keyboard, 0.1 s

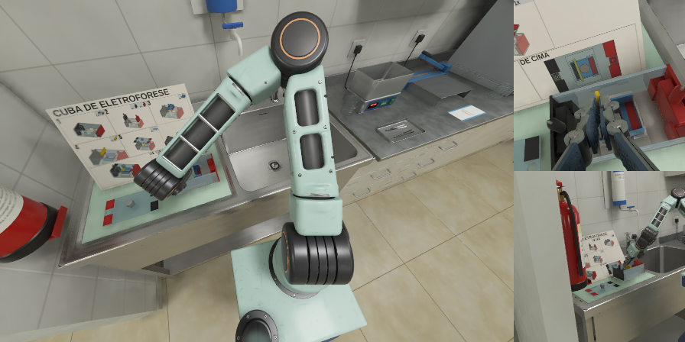R -265 493 372, -24 72 65, 94 0 35, 4. Base. Camera 582, 0 81 58, 100 0 0

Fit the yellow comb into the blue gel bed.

> f2 w2 x4
